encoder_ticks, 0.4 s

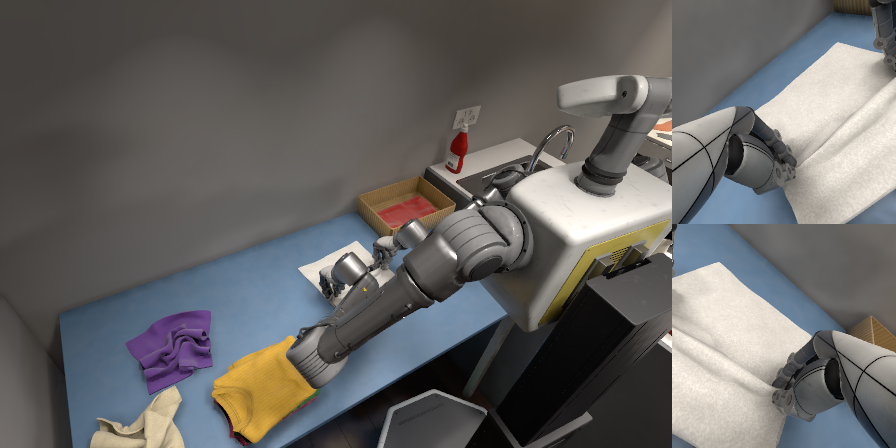R joints 57 16 -103 88 19 -62 100, 524 87 33, -11 -2 -99, 96 25 -11, 0, tips 18 47 133, 25 62 135, 6 60 134, -11 56 131. L joints 5 47 -49 111 3 -62 70, 470 296 32, -10 -2 -99, -98 -14 10, 0, tips 18 -48 133, 25 -60 136, 6 -62 136, -12 -54 131. Torso joints 907. Base. Camera -290 688 1081, 68 -33 -66, -40 -92 5
2694,2226,879,3050,2267,1337,3180,0,18,47,133,25,62,135,6,60,134,-11,56,131,2100,2587,1485,3307,2087,1338,2844,0,18,-48,133,25,-60,136,6,-62,136,-12,-54,131,907,0,0,2048

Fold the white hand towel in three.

2679,2228,874,3048,2213,1334,3203,7,17,39,135,25,61,136,6,62,136,-11,62,131,2088,2584,1481,3299,2037,1358,2864,5,16,-40,134,25,-61,136,7,-61,136,-12,-61,131,907,0,0,2048
